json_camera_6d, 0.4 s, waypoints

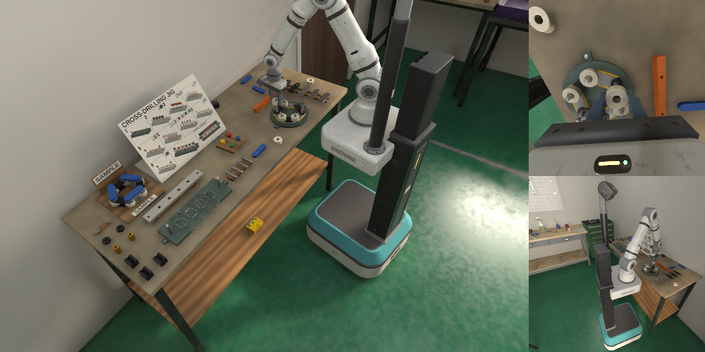R 55 -366 1717, 8 66 75, -72 -48 50, 38. Base. Camera 1136, -8 -66 -75
{"arm": {"position": [0.055, -0.366, 1.717], "rotation": [-0.686, 0.580, -0.439, -0.724, -0.481, 0.495], "gripper": 0.038}, "base": [0.000, 0.000, 0.000]}

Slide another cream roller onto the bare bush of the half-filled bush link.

{"arm": {"position": [0.057, -0.353, 1.730], "rotation": [-0.686, 0.579, -0.439, -0.723, -0.481, 0.495], "gripper": 0.028}, "base": [0.000, 0.000, 0.000]}
